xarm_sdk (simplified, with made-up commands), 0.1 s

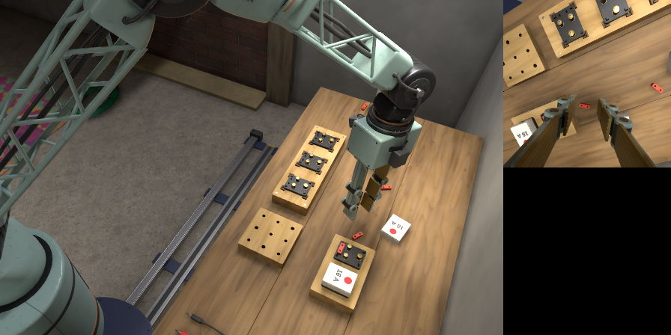R 551 -639 90, -14 -1 -99, 85 -51 -12, 44. Base. Camera -80 -690 886, 58 32 -75, 48 -88 0
arm.set_servo_cartesian([550.8, -638.8, 90.2, -173.1, 4.5, 59.8])
arm.set_gripper_position(214)
base.move(0.0, 0.0, 0.0)

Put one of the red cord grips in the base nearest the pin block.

arm.set_servo_cartesian([529.4, -651.8, 63.2, -179.4, 0.6, 58.0])
